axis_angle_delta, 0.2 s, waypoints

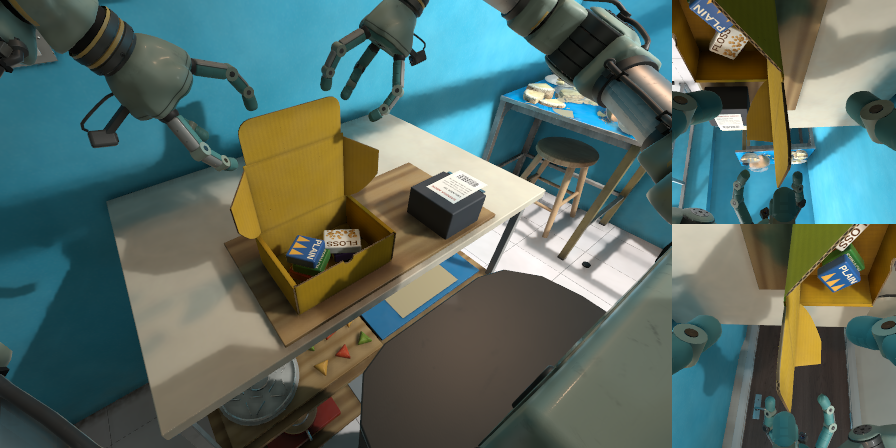R 553 -111 299, 10 59 -80, -85 47 23, 90, tips 0 -53 147, 45 27 146, -46 27 146. L 551 111 300, 12 -59 -80, 85 48 -23, 90, tips 0 53 147, 46 -26 147, -46 -26 147. Base. Camera 110 213 503, 62 -40 -67, -56 -83 -3

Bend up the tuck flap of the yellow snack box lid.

right position: 2.2 0.7 0.5; rotation: 0.45 -0.54 0.71 2.8; gripper: 9.0; thumb: 0.0 0.0 0.0; index: 0.0 0.0 0.0; middle: 0.0 0.1 0.0
left position: 2.2 -0.7 0.4; rotation: -0.38 -0.54 -0.76 2.6; gripper: 9.0; thumb: 0.0 0.0 0.0; index: 0.0 0.0 0.0; middle: -0.1 -0.1 0.1
base: 0.0 0.0 0.0
